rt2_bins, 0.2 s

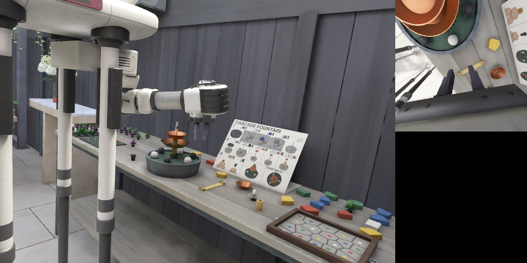R 619 -71 203, 0 1 -100, 96 -28 0, 34. Base. Camera -301 -890 446, 73 66 -17, 68 -72 11

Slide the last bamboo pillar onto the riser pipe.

0 126 92 116 128 128 128 157 128 128 128
